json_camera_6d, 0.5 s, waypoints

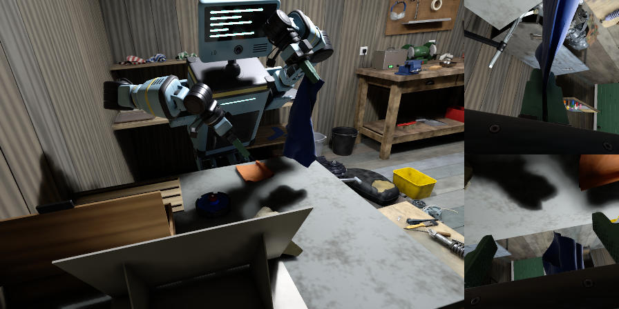R 25 -27 896, 60 66 46, -27 -38 89, 110. L 259 -237 856, 56 83 -7, 61 -36 70, 2. Base. Camera 558, -7 -91 -42
{"right": {"position": [0.025, -0.027, 0.896], "rotation": [-0.755, 0.654, 0.046, -0.271, -0.376, 0.886], "gripper": 0.110}, "left": {"position": [0.259, -0.237, 0.856], "rotation": [-0.555, 0.439, 0.707, 0.615, -0.356, 0.704], "gripper": 0.002}, "base": [0.000, 0.000, 0.000]}

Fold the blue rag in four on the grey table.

{"right": {"position": [0.033, -0.033, 0.900], "rotation": [-0.734, 0.676, 0.062, -0.270, -0.375, 0.887], "gripper": 0.110}, "left": {"position": [0.263, -0.237, 0.865], "rotation": [-0.728, 0.426, 0.537, 0.387, -0.391, 0.835], "gripper": 0.000}, "base": [0.000, 0.000, 0.000]}
